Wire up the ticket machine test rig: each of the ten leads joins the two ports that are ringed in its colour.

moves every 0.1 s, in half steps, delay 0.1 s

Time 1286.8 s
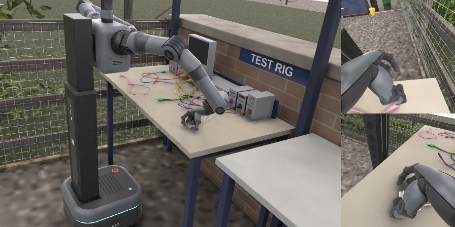C525 R538683601467589468440506579020t517521608i526571609m506544575r487540566e513579586 L410647799478588541571485569018t517478608i526430609m506456575r487460567e365566787

hold
R498502500
R498504500
R500506500
R500506500
R500506500
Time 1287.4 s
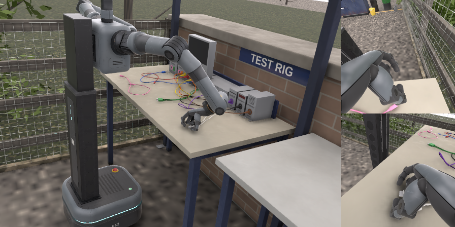C525 R538684601467589468439506579020t517521608i526571609m506544575r487540566e514580586 L410647799478588541571485569018t517478608i526430609m506456575r487460567e365566787

R500508500
R500508500
R500500500r500500501
Rm500500501
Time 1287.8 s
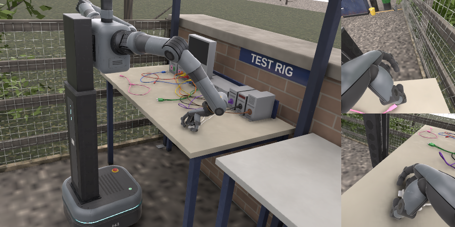C525 R538684601467589468439506579020t517521608i526571609m506544574r487540566e514580586 L410647799478588541571485569018t517478608i526430609m506456575r487460567e365566787

hold
hold
hold
hold
R504500502
